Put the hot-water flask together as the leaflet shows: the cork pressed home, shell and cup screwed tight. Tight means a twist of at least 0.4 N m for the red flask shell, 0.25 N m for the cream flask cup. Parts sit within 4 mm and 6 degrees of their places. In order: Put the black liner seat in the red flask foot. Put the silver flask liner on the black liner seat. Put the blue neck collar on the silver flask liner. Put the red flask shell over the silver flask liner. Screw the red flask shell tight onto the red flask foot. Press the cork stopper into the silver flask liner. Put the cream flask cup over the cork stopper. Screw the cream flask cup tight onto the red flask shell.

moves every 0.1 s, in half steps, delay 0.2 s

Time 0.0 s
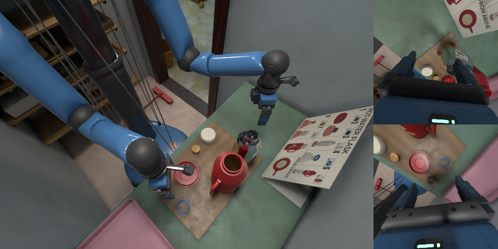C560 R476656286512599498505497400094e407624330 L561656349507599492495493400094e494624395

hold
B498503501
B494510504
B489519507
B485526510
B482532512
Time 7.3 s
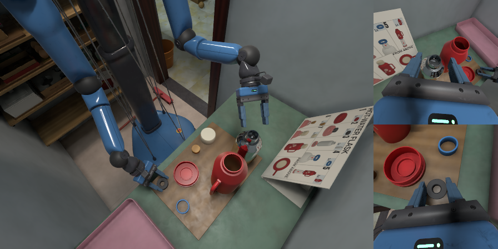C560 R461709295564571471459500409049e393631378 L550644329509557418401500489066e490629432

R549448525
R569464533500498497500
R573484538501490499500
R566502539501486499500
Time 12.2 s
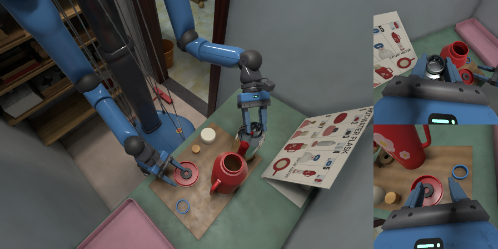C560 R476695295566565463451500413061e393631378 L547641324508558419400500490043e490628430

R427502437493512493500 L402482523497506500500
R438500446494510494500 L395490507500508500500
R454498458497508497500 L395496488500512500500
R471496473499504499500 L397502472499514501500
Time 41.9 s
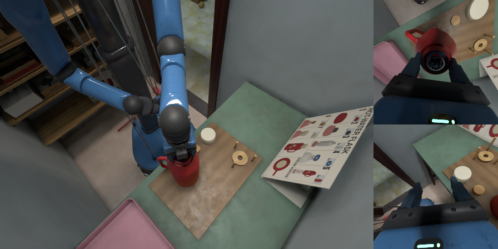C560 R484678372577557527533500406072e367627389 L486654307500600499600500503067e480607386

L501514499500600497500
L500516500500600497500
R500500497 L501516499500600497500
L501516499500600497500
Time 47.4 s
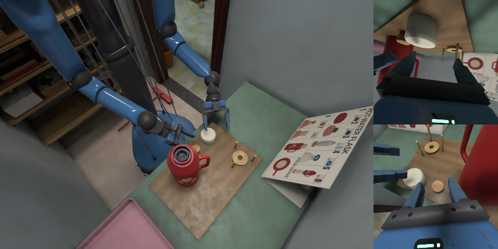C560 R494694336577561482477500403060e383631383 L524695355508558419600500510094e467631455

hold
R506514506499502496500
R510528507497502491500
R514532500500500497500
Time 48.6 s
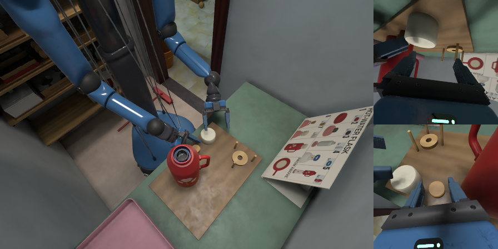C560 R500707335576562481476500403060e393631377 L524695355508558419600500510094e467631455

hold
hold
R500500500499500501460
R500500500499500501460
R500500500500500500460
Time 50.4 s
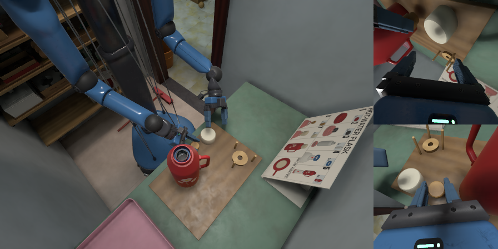C560 R497697337576562481476500403040e384631382 L523689357503560420569557545094e466631457

R443412505 L479492496504452569500
R448410490 L477494494505452571500
R452410477 L476498493504452569500
R457412464 L477502491505450568500
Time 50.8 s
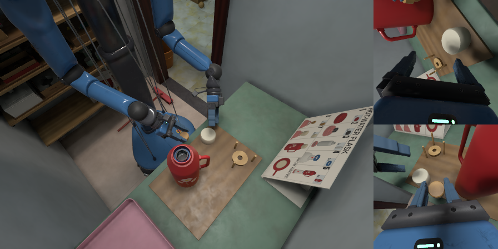C560 R485677340576562483478500403040e371628391 L518687356498563422510577562094e465630457

R462414453 L479506493505448568500
R469416443 L480510491504448567500
R475420435497502500500 L483516494502448565500
R480424430 L489518497501446564500
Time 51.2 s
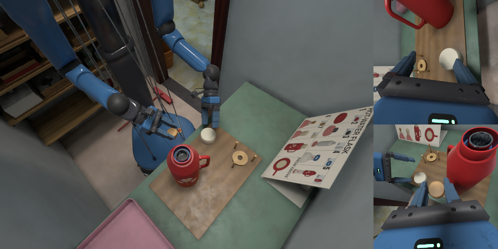C560 R475658331576562483478500403040e374627397 L513688355495564423447563556094e466630458

R485432431 L496524501501446564500
R491444439500500500500 L506530509501448564500
R493458453 L513528513501456555500
R495472469 L513522513501470538500
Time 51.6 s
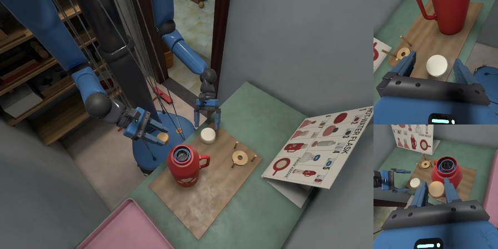C560 R471642317576562481477499403040e385630390 L511693354495562422407525526094e466630458

R497484483 L510514510501484521500
hold
R500498500
hold
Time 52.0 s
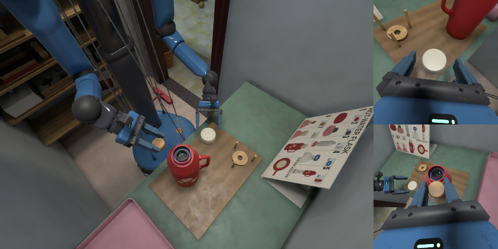C560 R470637311576562482477499403040e388631386 L514697357495562421400500507094e466631457

hold
hold
R526500492 L499522487
R551500486 L496544476
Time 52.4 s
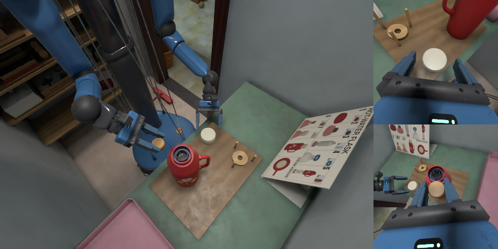C560 R470637311576562481477499403040e388631386 L514697357495562422400500507094e466631457

R567500482 L499548473
R568502481501502499500 L500542477
R555510485 L499530484500498500500
R537522492 L499518490
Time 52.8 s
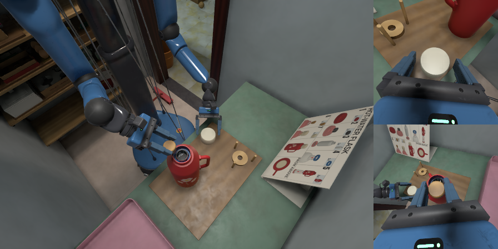C560 R483637307576562481476500403040e393631377 L513707351495562421400500507094e472631451

R516530499 L499508496500500500500
R501536501
R497536500
R499530499
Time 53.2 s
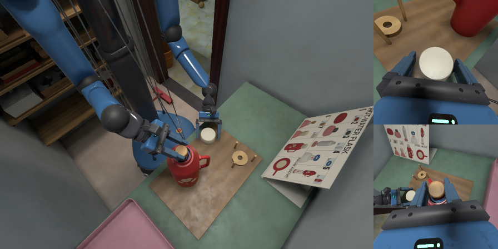C560 R489644306577562481476500403040e395631376 L513710350495562421400500506094e474631449

R500526500
R499530501
R499532501
R499528501
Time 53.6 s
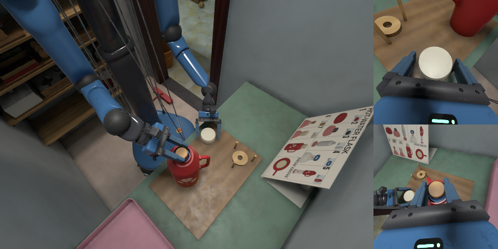C560 R488646306578559480476499403040e394631377 L513709350495561421400500506094e474631449

R500514500
R501498501
R501486501
R503476503
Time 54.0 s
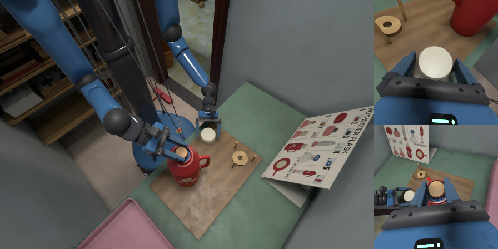C560 R488646306577561481476500403040e394632377 L513710350495562421400500506094e473631449

R500478503
hold
hold
hold
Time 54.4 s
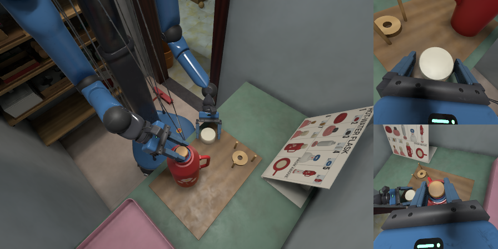C560 R489644306576562481476500403040e395631376 L513709350495562421400500506094e473631449

R500494500
hold
hold
hold
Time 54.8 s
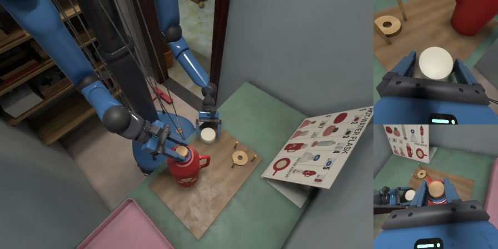C560 R489644306576562481476500403040e395631376 L513710350495562421400500506094e473631449

hold
hold
L499498501
L497498503
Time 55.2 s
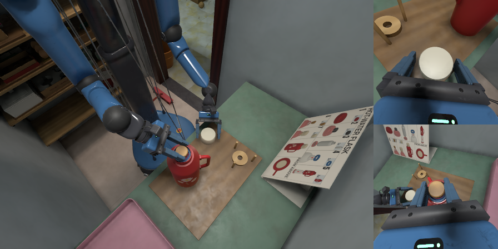C560 R489644306576562481476500403040e395631376 L513709350495562421400500506094e473631449

hold
hold
hold
R499504501
R499512501
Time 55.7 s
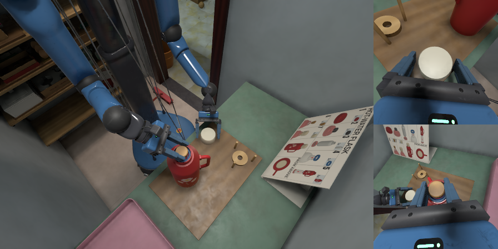C560 R489644306576562481476500403040e395631376 L513709350495562421400500506094e473631450

R499512501
R497512503
hold
R499502501
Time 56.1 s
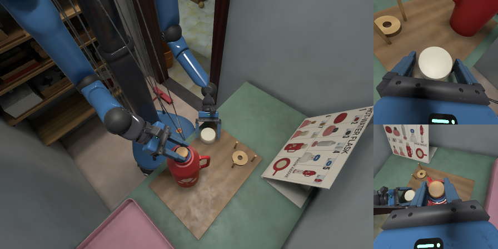C560 R489646306577561481476500403040e394631376 L513709350495562421400500506094e473631450

hold
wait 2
R500502500501500501516 L500500500500500500460
L500500500500500500460
L500500500500500500460
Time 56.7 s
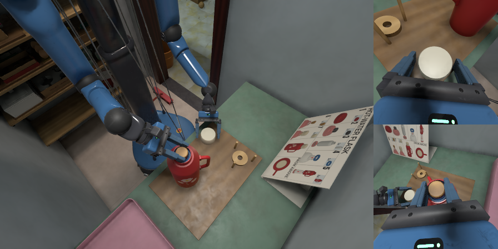C560 R489646306577561481476500403040e394631376 L513709350495562421400500506094e473631450

R500502500500500500500
L500498500500500500460
L500500500500500500490
R491488503 L501482499500502500490
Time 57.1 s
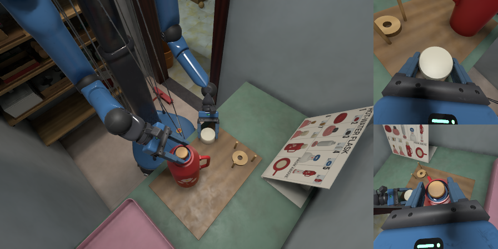C560 R489647306577561481476500403056e394631376 L513709350495562421400500506074e473631450

R477470505501502501500 L501452496500502500490
R456464507501506504500 L500424486500504500500
R436472506501510507500 L499404476500508500500
R419488506503514509500 L498396469500508500500
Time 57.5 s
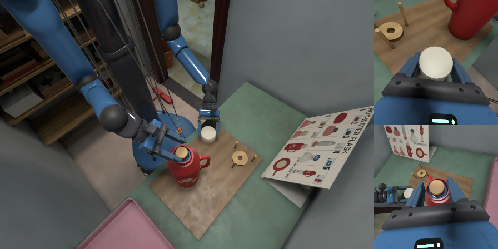C560 R482641308575563479473500404056e392631378 L513697348493562422400500509074e471631452

R405508506504518510500 L496396465499508501500
R404518505504518510500 L492398463499508501500
R415518505503514509500 L489398463500508500500
R436512504501510507500 L482400462500508500500
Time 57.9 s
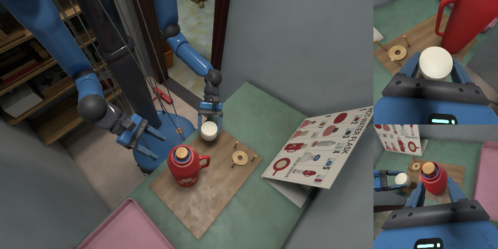C560 R464642309568568473462501407056e386630389 L512677341489562422401500514074e472631451

R459506504501506504500 L478400460499508501500
R476502501 L474402459499506501500
L468406456500506500500
L461412451500506500500
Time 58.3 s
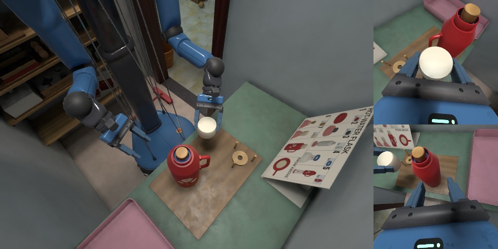C560 R453643310564570470458500409056e385629396 L506652332485562423402500519074e476631446

R500500500 L455418446
L448432439500504500500
L443452433
L447474432
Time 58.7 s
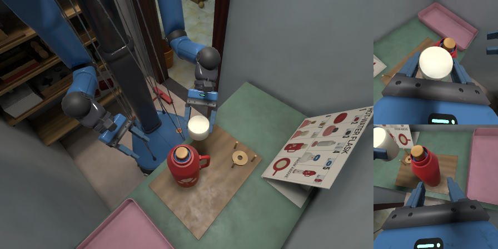C560 R453644310564571470458500409056e385629396 L497637321483562423403500522074e480630434

L455496434499502501500
L468506447
L479508464
L489504483
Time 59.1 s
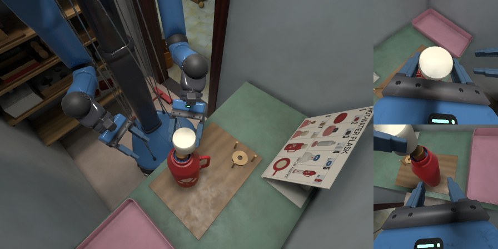C560 R453644310564571470458500409056e385629396 L486635306481562424403500524074e481628424

L496500496
L500500500
hold
hold
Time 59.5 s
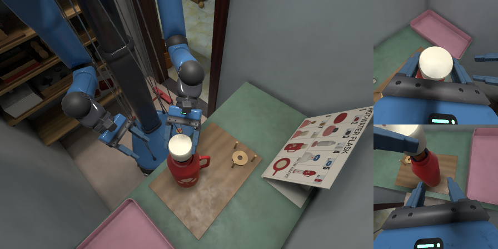C560 R453644310564571470458500409056e385629396 L486635304481562423403500524074e480628422

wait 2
L499518501
L499536504501500499500
L499542504
L499536501
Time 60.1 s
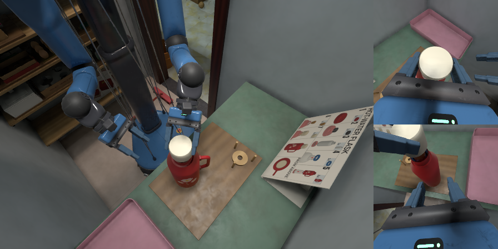C560 R453644310564571470458500409056e385629396 L485640304482562424403500524074e480628423

L499530501
L500524500
L501522501
L500518503500502500500
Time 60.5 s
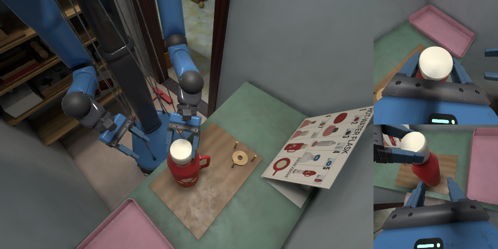C560 R453644310564571470458500409056e385629396 L485646304482562424403500524074e480628425

L499510501500510500500
L500504503501518499500
L499504504500528500500
L497504503500534500500
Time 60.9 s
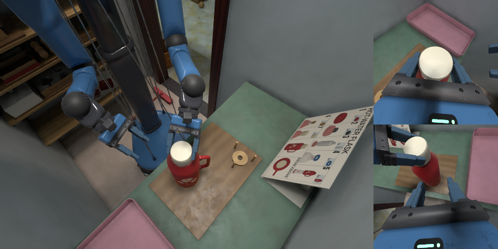C560 R453643310564571470458500409056e385629396 L485648304476561425405500530074e480628424

L497504503501538499500
L497504503501540499500
L499504504501538499500
L499504504501538499500
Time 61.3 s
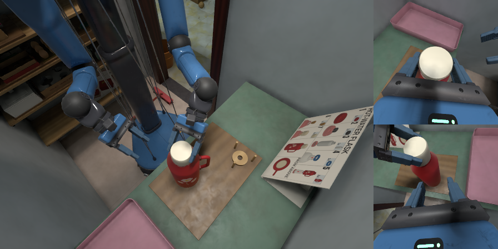C560 R453644310564571470458500409056e385629396 L484648305457561434417500555074e485626418

L499504504501540499500
L499504504501540499500
L499504504501536499500
L499504504501530499500
